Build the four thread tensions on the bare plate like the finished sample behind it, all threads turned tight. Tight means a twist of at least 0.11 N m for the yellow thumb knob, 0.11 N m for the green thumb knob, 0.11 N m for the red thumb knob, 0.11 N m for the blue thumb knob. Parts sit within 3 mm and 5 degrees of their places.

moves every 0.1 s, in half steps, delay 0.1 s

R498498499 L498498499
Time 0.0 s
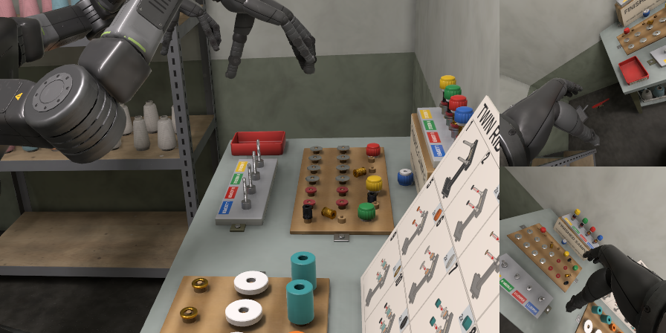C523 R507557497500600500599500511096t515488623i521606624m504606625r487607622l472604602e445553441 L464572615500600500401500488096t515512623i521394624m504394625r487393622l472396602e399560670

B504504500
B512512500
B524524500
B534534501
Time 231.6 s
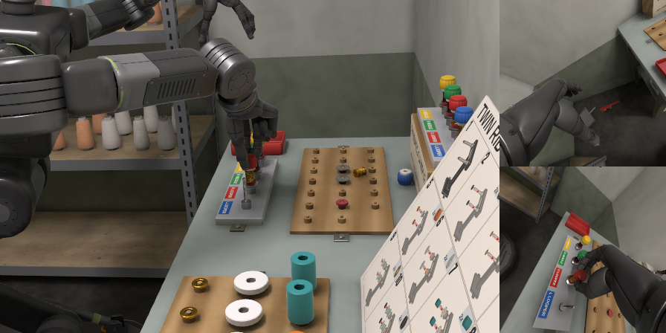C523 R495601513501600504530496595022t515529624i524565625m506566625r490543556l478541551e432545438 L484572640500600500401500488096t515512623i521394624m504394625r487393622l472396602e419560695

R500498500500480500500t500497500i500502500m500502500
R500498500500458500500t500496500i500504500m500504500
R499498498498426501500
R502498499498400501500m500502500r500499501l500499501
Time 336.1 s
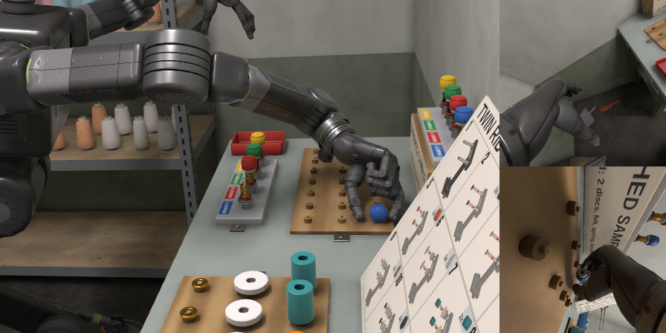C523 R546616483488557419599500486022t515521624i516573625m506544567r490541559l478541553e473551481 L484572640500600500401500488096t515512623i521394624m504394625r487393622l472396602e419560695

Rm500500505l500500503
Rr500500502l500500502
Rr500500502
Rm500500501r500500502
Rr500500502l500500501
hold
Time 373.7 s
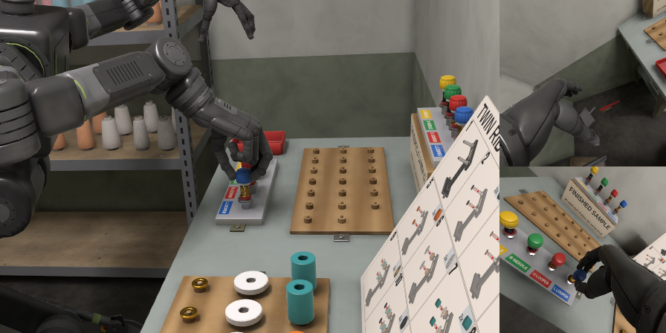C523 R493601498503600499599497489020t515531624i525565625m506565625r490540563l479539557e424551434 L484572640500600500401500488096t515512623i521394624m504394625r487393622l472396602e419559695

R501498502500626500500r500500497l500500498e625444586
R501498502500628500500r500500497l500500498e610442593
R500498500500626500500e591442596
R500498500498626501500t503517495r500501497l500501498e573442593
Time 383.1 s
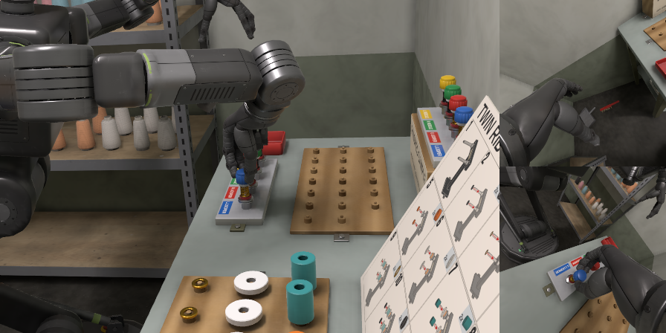C523 R494602498499600502468497595020t514530624i525564626m506565625r490543556l478542551e438544441 L484572640500600500401500488096t515512623i521394624m504394625r487393622l472396602e419559695

R496496501501604498500
R496496501501574498500
R496496501499538498500
Rt503515496i498490497m499493497
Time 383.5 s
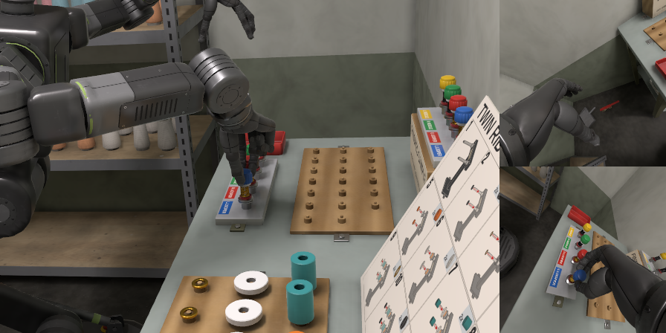C523 R493601498501600504536496593020t514530624i525564626m507565625r490543556l478542551e421552432 L484572640500600500401500488096t515512623i521394624m504394625r487393622l472396602e419559695

Rt503511497i498492498m499495498
hold
Rm500495498
hold
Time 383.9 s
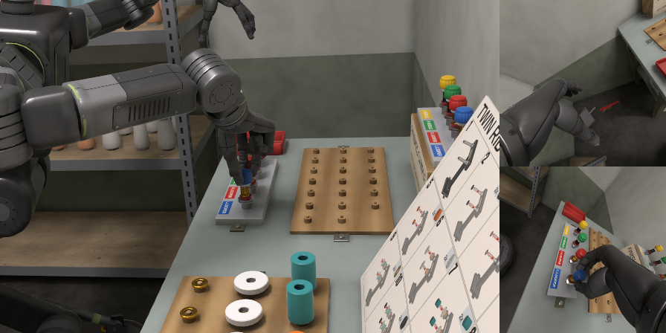C523 R493601498502600503541496591020t515530624i524565626m506565625r490543556l478542551e420553432 L484572640500600500401500488096t515512623i521394624m504394625r487393622l472396602e419559695

hold
R496496501
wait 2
Rt502509498i499494498m500496499
R496496501500498500500t500503500i500498500m500499500
Rt500499500i500501500m500501500
R498496501500492500500t500499500i500501500m500501500
R498496501500466500500t500498500i500502500m500502500
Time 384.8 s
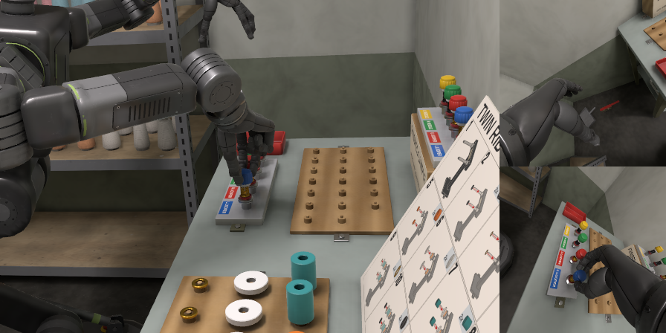C523 R493601498502600503540496592022t515529624i524565626m506566626r490543556l478542551e420553432 L484572640500600500401500488096t515512623i521394624m504394625r487393622l472396602e419559695

R500498500500434500500t500498500i500503500m500502500
R500498500500404500500t500496500i500504500m500504500
R500498500500386500500m500504499
R501496502500376500500i500504500m500502500r500499502l500499501
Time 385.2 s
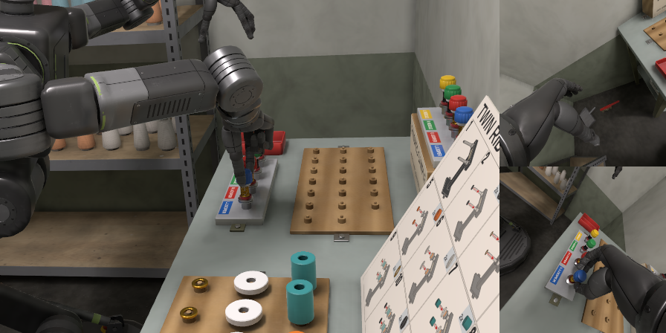C523 R493601498500600503504497600028t514526624i524568626m506569626r490543556l478542551e428550435 L484572640500600500401500488096t515512623i521394624m504394625r487393622l472396602e419559695

R501496504500372500500i499502500r500498506l501498505e607470573
R501496504500374500500i499500499m500499500r500499504l500499503
R501496502500374500500r501498504l501498505
R500498500498374499500r500499505l501499504
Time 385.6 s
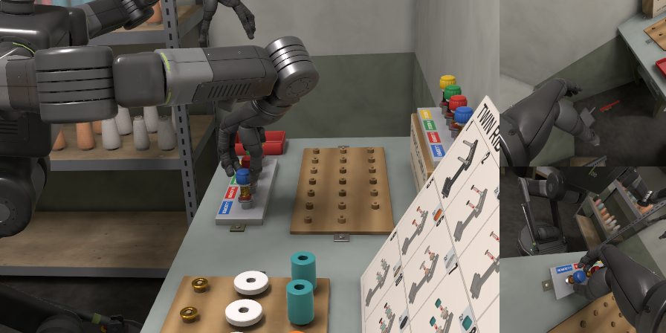C523 R494601498498600503430496571032t514524624i524571626m506571625r490541560l478540555e448544448 L484572640500600500401500488096t515512623i521394624m504394625r487393622l472396602e419559695

R498498501498376499500e559486566
R499498502498374499500r500501503e546468564
R499498502498374499500r500500502l500500501e530458554
R499496502499372498500l500500501e517452545
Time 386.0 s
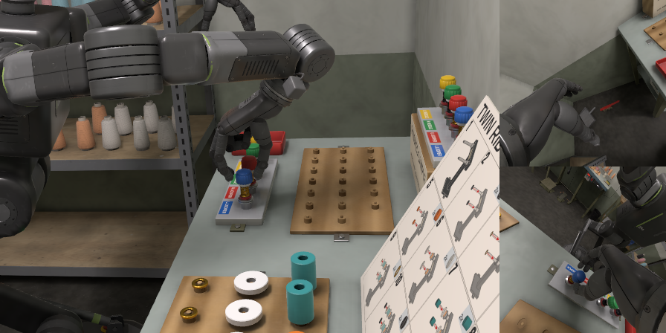C523 R494601498496600501400496496032t514524624i523570625m506571625r490540565l479539558e459542460 L484573640500600500401500488096t515512623i521394624m504394625r487393622l472396602e419559695

R496498501500374500500e504456528
R498496501500374500500e493450519
R498498499500376500500
R496498501500374500500e475470484
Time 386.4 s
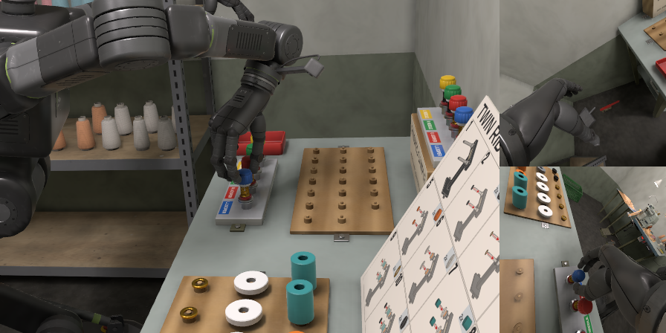C523 R494601499498600498436497423032t514524624i523570625m506571625r490540566l479539559e461533467 L484572640500600500401500488096t515512623i521394624m504394625r487393622l472396602e419559695

R496498499500374500500
R496498499500376500500
R496500499500376500500
R496500499500376500500
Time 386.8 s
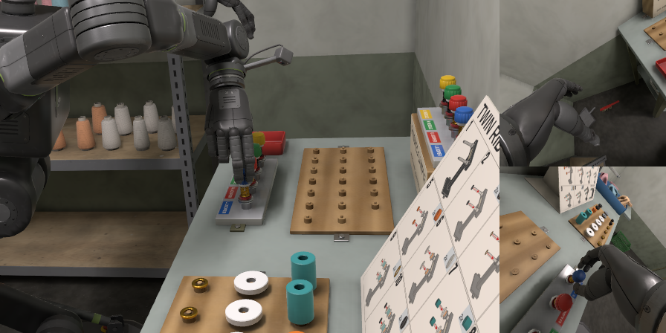C523 R493601499500600497515497401032t514524624i523570625m506571625r490540566l479539559e454529460 L484572640500600500401500488096t515512623i521394624m504394625r487393622l472396602e419559695

R496498499499374498500e410560397
R498498499501374498500e394592395
R497498497502376499500
R498498494500384500500
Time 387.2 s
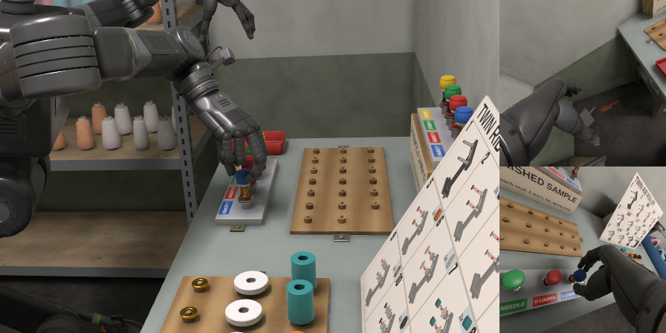C523 R493601499502600498583497445032t514524624i523570625m506571625r490540566l479539559e438539443 L484572640500600500401500488096t515512623i521394624m504394625r487393622l472396602e419559695

R498498494499390498500
R501498496501396498500
R501498496502404499500
R501498498502428499500
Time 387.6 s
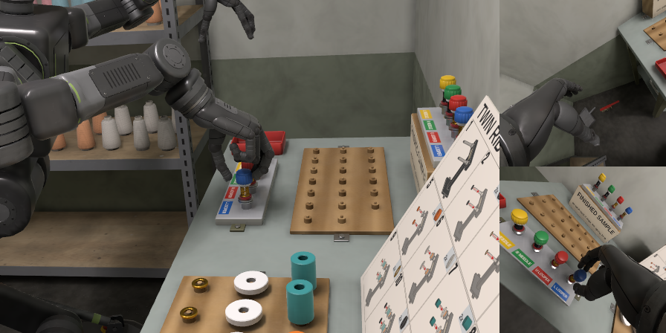C523 R493601498503600500599497517032t514524624i523570625m506571625r490540566l479539559e419553432 L484572640500600500401500488096t515512623i521394624m504394625r487393622l472396602e419559695

hold
R500498500502488499500
hold
hold
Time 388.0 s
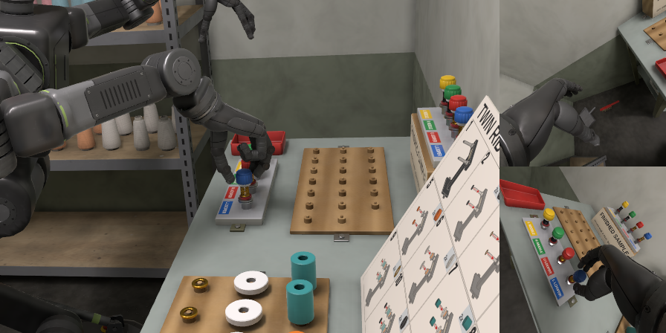C523 R493601498503600502588496547032t514524624i523570625m506571625r490540566l479539559e415556430 L484572640500600500401500488096t515512623i521394624m504394625r487393622l472396602e419559695

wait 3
R500500500
hold
hold
R498498501
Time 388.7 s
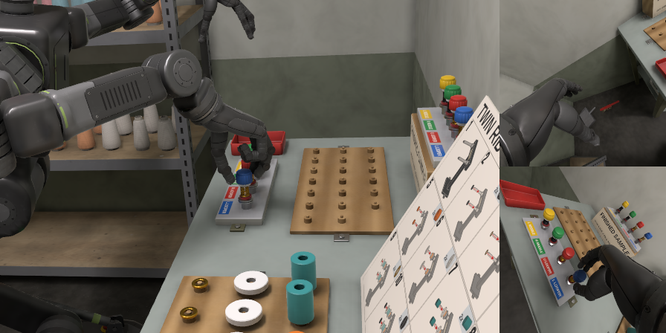C523 R493601498503600502588496547032t514524624i523570625m506571625r490540566l479539559e415556430 L484572640500600500401500488096t515512623i521394624m504394625r487393622l472396602e419559695

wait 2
R498498501500502500500t501503500i500497500m500497500
Rt501505500i500492500m500491500
R498498501500502500500i500496500m500495500
R498498501500506500500t500504500i500495500m500495500
R496498501500524500500t500504499i500497499m500497499
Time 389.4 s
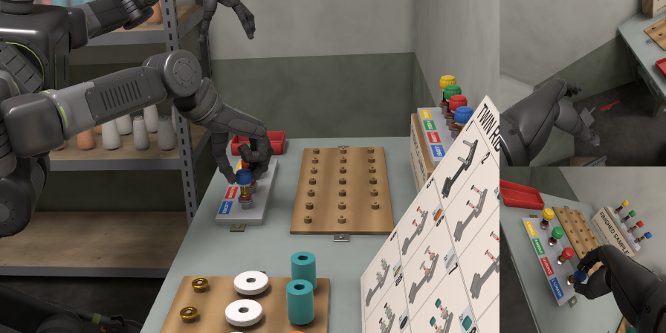C523 R493601498503600502589496546024t515527624i524566626m506566626r490540566l479539559e415556430 L484572640500600500401500488096t515512623i521394624m504394625r487393622l472396602e419559695

R496498501500544500500t501517495i499491498m500491497r500501498l500500498
R496498501498570501500t503528489i498485495m500485493r500500497
R497498503498588501500t504531487i497483494m499483492l501500497
R499498502500606500500i497482494m499482492r500500497
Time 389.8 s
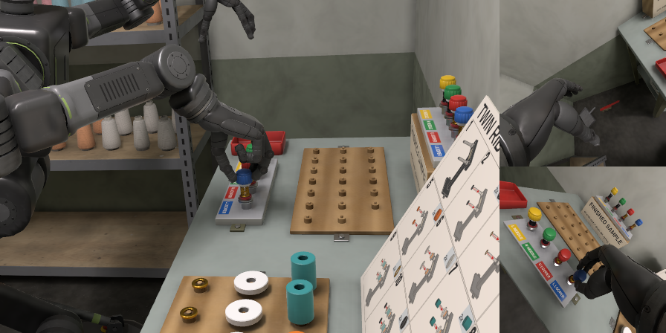C523 R493602498503600501598497522020t515530624i524565625m506565626r490541564l478539558e417555431 L484572640500600500401500488096t515512623i521394624m504394625r487393622l472396602e419559695

R499498504500616500500t504530488r500500497l501501498
R499496502500622500500l501501498
R499496502498624501500r500500497l500500498
R499498502498624501500t505529488i497484494l500500498e608448591
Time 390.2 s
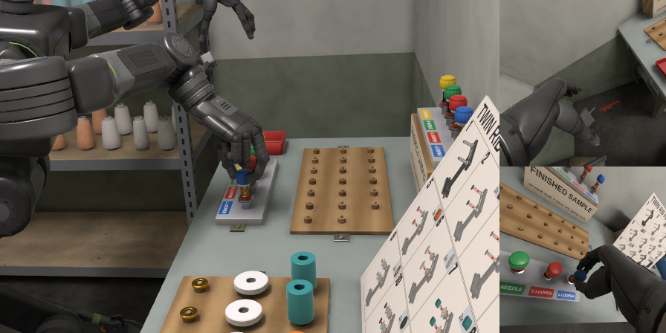C523 R493602499503600499587497450019t514531624i524564625m506565625r490540561l479540555e437545440 L484572640500600500401500488096t515512623i521394624m504394625r487393622l472396602e419559695

R499498502498626501500t505528488m500484493r500501497l500500498e591438596
R498496501500624500500t505527490i497485495m500485494l500501498e566436591
R500496500500624500500t504526490i498485495r500501498l500501498e551448581
R500496500500624500500r500501498e541468567
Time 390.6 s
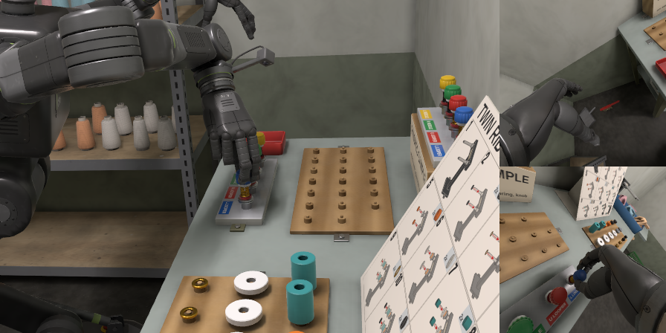C523 R494602499501600497523497403019t515531624i524564625m506565625r490541558l479540553e454535457 L484573640500600500401500488096t515512623i521394624m504394625r487393622l472396602e419559695

R500496500500626500500i498485495l500501499
R499496498500624500500t503525491m499486494r499501499l500501499
R499498498502626499500t503524491i497486495r499502499e512518507
R499496498502622499500
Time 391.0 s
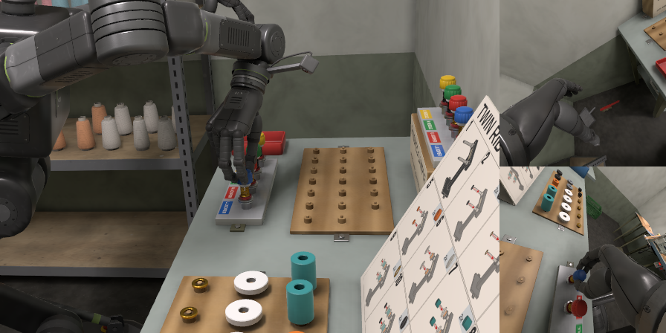C523 R494602499498600497443496418019t515530624i525564625m506564625r490542556l478542551e461532467 L484573640500600500401500488096t515512623i521394624m504394625r487393622l472396602e419559695

R498496499500624500500t503523491m500487494
R498498499500622500500
R498496499500622500500
R497496497502624499500t503526490i498486495m500487494
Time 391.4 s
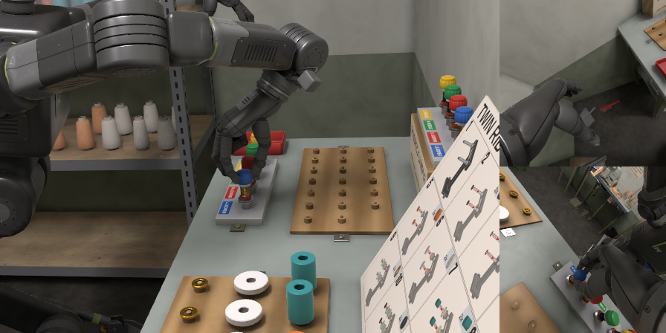C523 R494602498496600499401496485019t515530624i524564625m505564625r490543556l478542551e460536464 L484572640500600500401500488096t515512623i521394624m504394625r487393622l472396602e419559695

R497496497502624499500t504528490i497485495m500486494
R496496499500624500500t504528489e431530422
R496496499500622500500i497485495
R496496501500608500500
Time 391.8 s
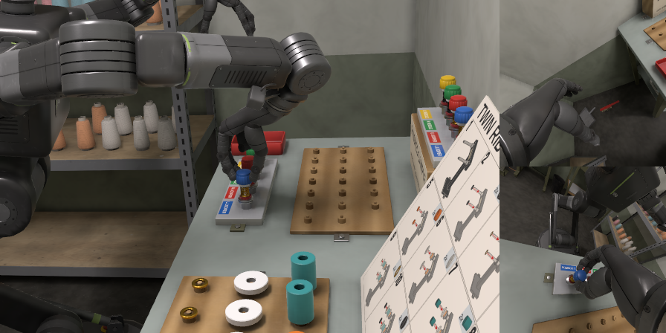C523 R494602498497600502422497563019t513530624i524563625m505564625r490543556l478542551e450540451 L484572640500600500401500488096t515512623i521394624m504394625r487393622l472396602e419559695

R498496501500586500500t507527490i498486496
R499496502500556500500
R501496502502528499500t511525491i498488496
Rt512524492i497489496m500486494
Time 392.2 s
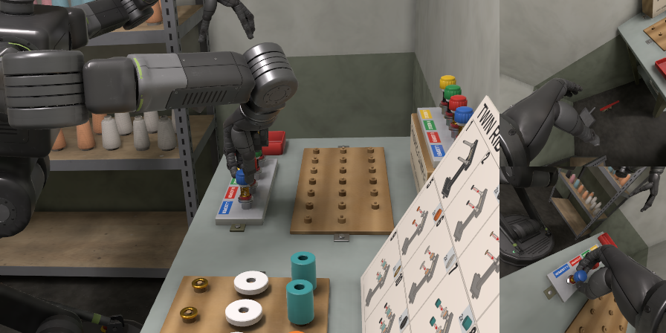C523 R493602498498600503471496596018t510530623i524562625m506565626r490543556l478542551e437545440 L484572640500600500401500488096t515512623i521394624m504394625r487393622l472396602e419559695

Rt512522492i497491496m500487494
Rt512521493
Rt512520494i498491497m499488495
Rt512521493i498490497
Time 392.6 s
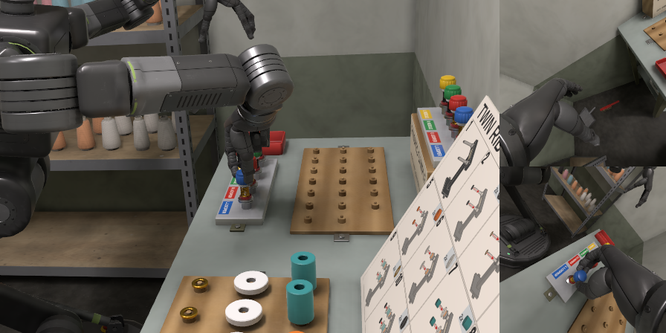C523 R493602498499600504474496597019t511530624i524563625m506565625r490543556l478542551e436545440 L484572640500600500401500488096t515512623i521394624m504394625r487393622l472396602e419559695

Rt512524491i498489496m499487494
hold
Ri497488495
Rt512526490i497487495m500486494
Rt512527489m500485493
Rt512528489i497486495
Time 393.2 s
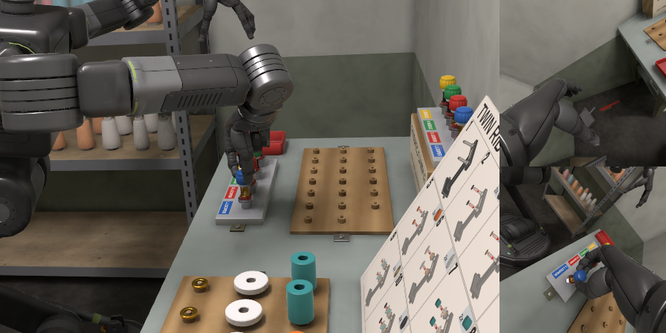C523 R494602498499600504474496596018t513530624i525563625m506564625r490543556l478542551e436545440 L484572640500600500401500488096t515512623i521394624m504394625r487393622l472396602e419559695

R498496501500510500500
R498496501500522500500
R498496501500534500500t512528489i496486495
R498496501500538500500e467522478
R498496501500530500500t512527490
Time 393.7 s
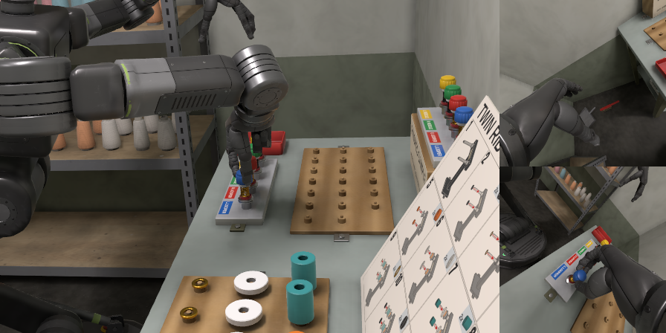C523 R494602498499600504485496599018t513530624i525563625m506564625r490543556l478542551e433546438 L484572640500600500401500488096t515512623i521394624m504394625r487393622l472396602e419559695

R498496501500516500500
hold
Rt513526490i497487496m499486494
hold
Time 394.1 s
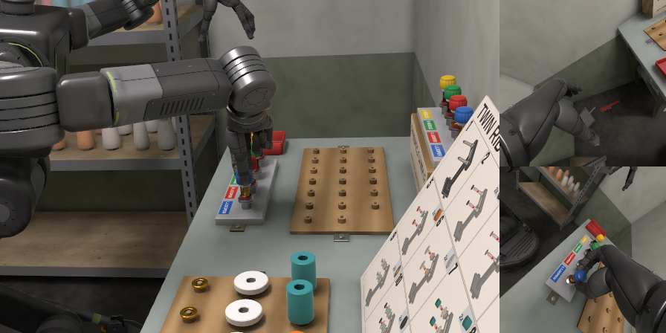C523 R493602498500600504497496600019t514530624i524563625m506564625r490543556l478542551e430549436 L484572640500600500401500488096t515512623i521394624m504394625r487393622l472396602e419559695

hold
hold
Rt512525490
Ri497488495
Rt512525491
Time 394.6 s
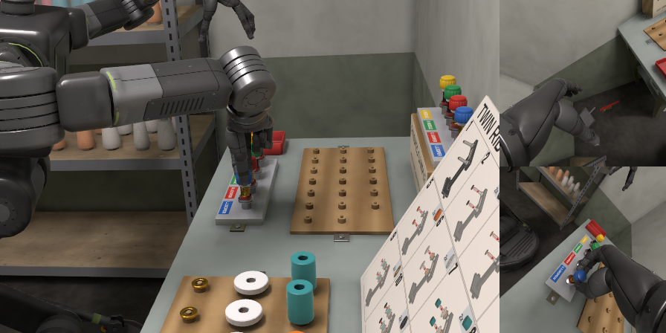C523 R493602498500600504497496600019t515530624i524563625m506564625r490543556l478542551e430549436 L484572640500600500401500488096t515512623i521394624m504394625r487393622l472396602e419559695

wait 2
Rt509519494i498491497m500490496
Rt503506499i499497499m500497499
Rt500499500i500501500m500501500
Rt500499500i500501500m500501500
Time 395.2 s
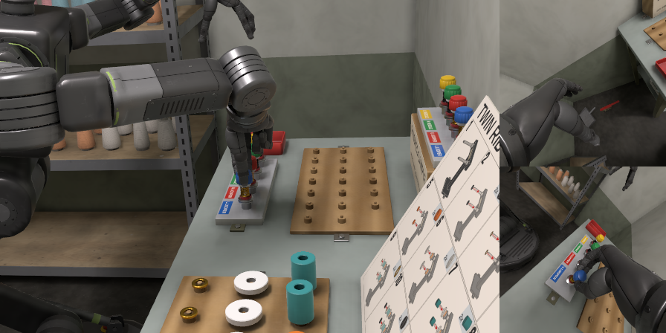C523 R493602498500600504497496600020t514529624i524563625m506565625r490543556l478542551e430549436 L484572640500600500401500488096t515512623i521394624m504394625r487393622l472396602e419559695

Rt501499500i500502500m500502500
Rt501498500i500502500m500502500
Rt501495500i500505500m500505500r500499502l500499501
Rt501495500i500506500m500504500r500498504l500498504
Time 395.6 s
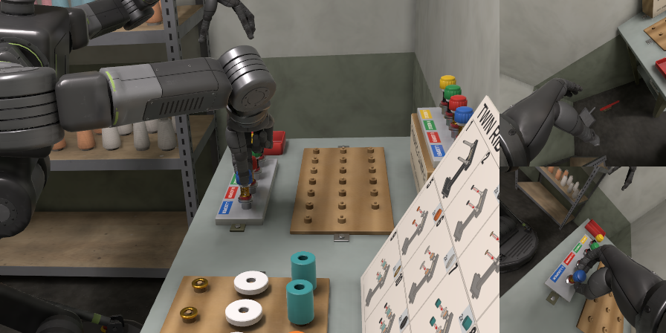C523 R494601498500600504498496600026t515526624i524567625m506568626r490543556l478542551e430549436 L484572640500600500401500488096t515512623i521394624m504394625r487393622l472396602e419559695

Rt500497500i500504500r501497505l501497504
Rt500499500i500501500r500499506l501499505
hold
Rr500500504l500500503
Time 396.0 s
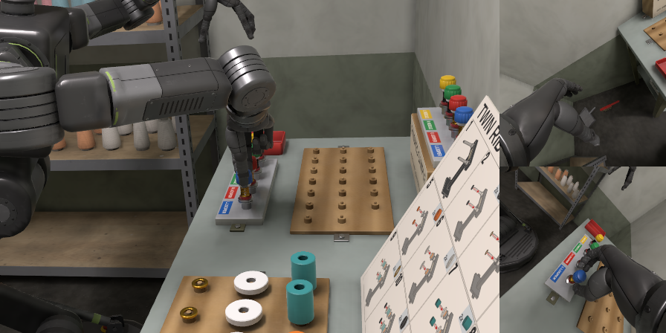C523 R494601498500600504498496600034t515522624i524571625m506571626r490541562l478539556e430549436 L484572640500600500401500488096t515512623i521394624m504394625r487393622l472396602e419559695

hold
Rr500500502l500500502
Rr500500502
Ri500501500l501500501
R498490501t500494500i500506500m500506499
R498480501t500488500i500512500m500512499
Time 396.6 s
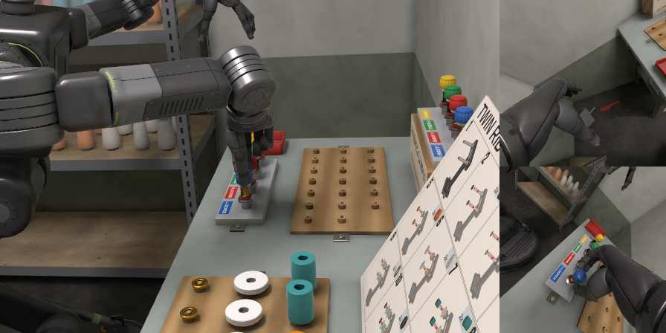C523 R493601498500600504498496600034t515522624i524571625m506571626r490541566l478540559e430549436 L484572640500600500401500488096t515512623i521394624m504394625r487393622l472396602e419559695

R496456501499496498500t500484500i500516500m500516500
R490434501500488500500t500487500i500513500m500513500
R472418504500468500500t500492500
R450412508500446500500
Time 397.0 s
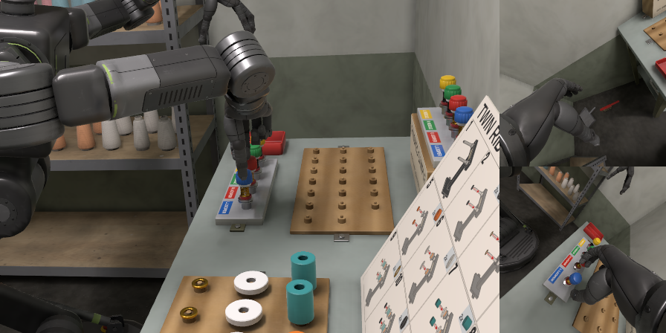C523 R493595498500600504495496600063t515508624i524586625m506586625r490540566l479539559e430547436 L484572640500600500401500488096t515512623i521394624m504394625r487393622l472396602e419559695

R434420509500436500500
R428428511500434500500
R434444509498446501500
R444458508498460501500
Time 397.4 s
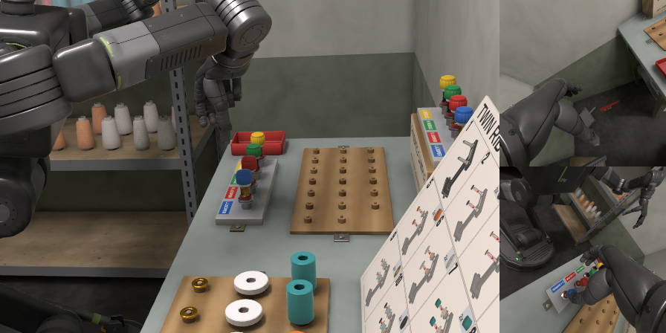C523 R482579499499600504459496591070t515504624i524589625m506589625r490540566l479539559e432543438 L484572640500600500401500488096t515512623i521394624m504394625r487393622l472396602e419559695

R460472505499476502500
R476484503501488502500
R488492501
hold
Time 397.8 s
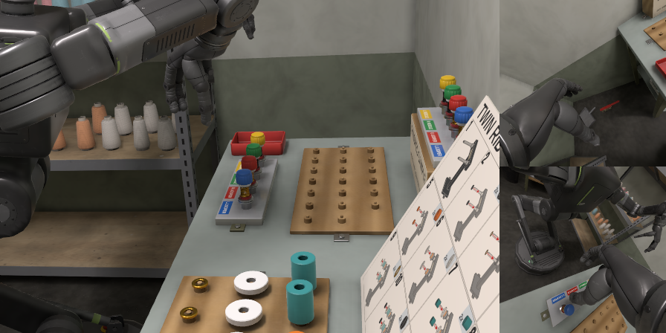C523 R474573500498600503442497581070t515504624i524589625m506589625r490540566l479539559e432542438 L484572640500600500401500488096t515512623i521394624m504394625r487393622l472396602e419559695

R496498501500500500500
R498498501
hold
hold
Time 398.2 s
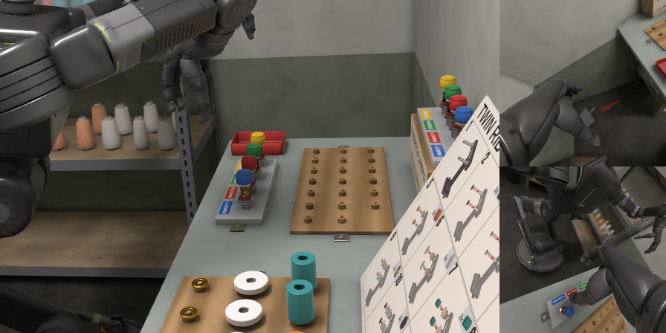C523 R474573500498600503441496581070t515504624i524589625m506589625r490540566l479539559e432542438 L484572640500600500401500488096t515512623i521394624m504394625r487393622l472396602e419559695

hold
hold
hold
hold
